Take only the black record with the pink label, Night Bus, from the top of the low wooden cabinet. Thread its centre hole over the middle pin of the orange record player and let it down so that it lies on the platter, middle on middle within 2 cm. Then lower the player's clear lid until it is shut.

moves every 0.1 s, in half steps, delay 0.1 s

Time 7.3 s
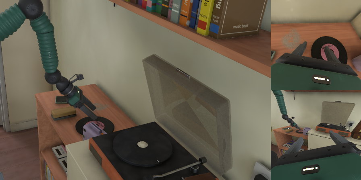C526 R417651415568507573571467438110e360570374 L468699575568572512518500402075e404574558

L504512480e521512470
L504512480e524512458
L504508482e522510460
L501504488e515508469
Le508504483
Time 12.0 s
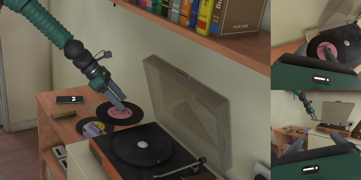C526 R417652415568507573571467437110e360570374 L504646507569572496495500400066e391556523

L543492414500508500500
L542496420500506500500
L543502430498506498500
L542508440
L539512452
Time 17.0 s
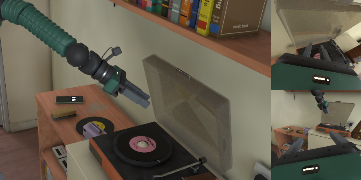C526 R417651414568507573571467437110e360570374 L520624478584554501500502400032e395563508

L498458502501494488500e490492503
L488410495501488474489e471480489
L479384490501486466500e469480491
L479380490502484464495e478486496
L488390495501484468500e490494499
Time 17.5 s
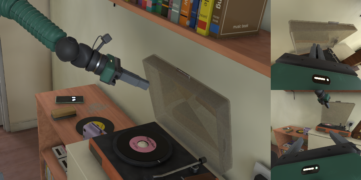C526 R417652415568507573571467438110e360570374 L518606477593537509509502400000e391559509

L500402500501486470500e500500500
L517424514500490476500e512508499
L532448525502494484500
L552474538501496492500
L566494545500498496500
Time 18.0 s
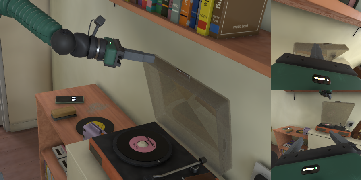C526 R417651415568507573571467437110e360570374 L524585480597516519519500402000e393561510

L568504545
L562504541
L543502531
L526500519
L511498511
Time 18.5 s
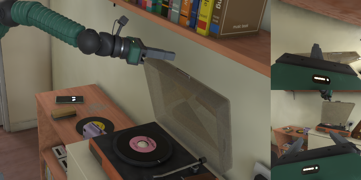C526 R417652415568507573571467437110e360569374 L539587489597516519519500402000e402568511

hold
hold
hold
L496500502
L492506499500500502500
L479514492497500508500
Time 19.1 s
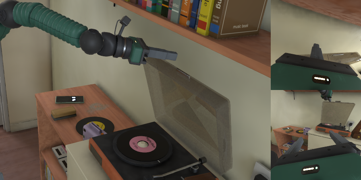C526 R417652415568507573571467437110e360570374 L540587489597516519519500402000e403569511

L466520482497500514500
L447526470496500524500
L432538461495500532500
L426548458492500535500
L428556460492500537500
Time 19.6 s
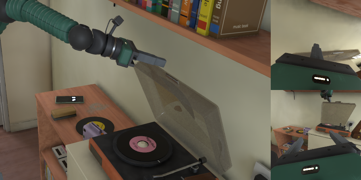C526 R417651415568507573571467437110e360570374 L528592482593531518519500402000e399565512

L431562463492500537500
L433566463494502538500
L435564463492502537500
L433564465492500537500
L435566467495500530500
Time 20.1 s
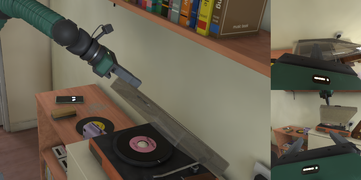C526 R417652415568507573571467438110e360570374 L510608471578561515519500402000e397563511

L441568470496500522500
L448572475497500512500
L454576477499500506500
L462576480500500502500
L468576483
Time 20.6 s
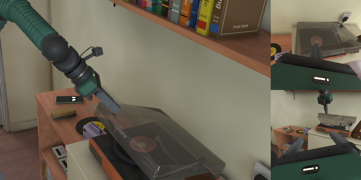C526 R417651415568507573571467438110e360569374 L496628463566574513519500402000e397563510

L475566489
L482552494
L488536499
L492524499
L494518499
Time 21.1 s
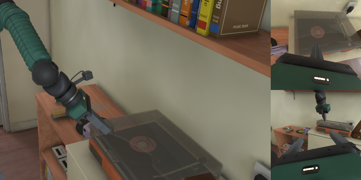C526 R417651415568507573571467437110e360569374 L490644460566574513519500402000e397565506

L496514500
L498512502
L498518502
L498520502
L498522502
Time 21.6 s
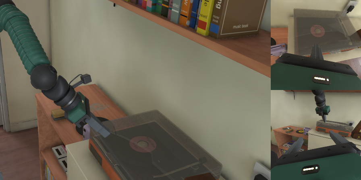C526 R417651415568507573571467437110e360570374 L490646459567573513519500402000e398566506

hold
hold
L498516502
L496508502499500506520
L494490501
L488470501500500504540
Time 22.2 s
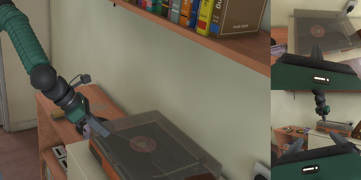C526 R417652415568507573571467437110e360570374 L490646459567573513519500402000e397566506

L479442504500500502529
L470430499500500500521
L468432497
L468442495
L476456498
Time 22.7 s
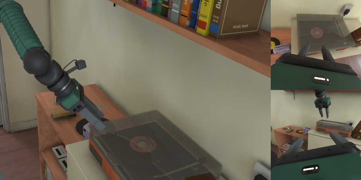C526 R417651415568507573571467438110e360569374 L485633458566574513519500402050e392560508

L484472500
L492484501
hold
hold
hold
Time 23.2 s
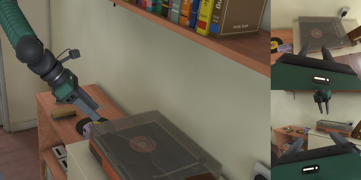C526 R417651415568507573571467437110e360569374 L481627458566574513519500402050e389558509

hold
hold
hold
hold
hold
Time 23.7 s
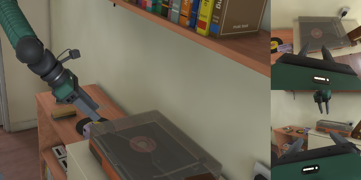C526 R417651415568507573571467437110e360569374 L481627458566574513519500402050e389558509

hold
hold
hold
hold
hold
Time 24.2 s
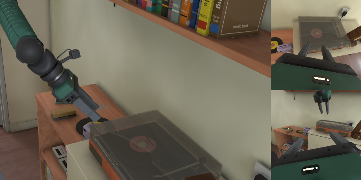C526 R417651415568507573571467437110e360569374 L481627458566574513519500402050e389558509

done
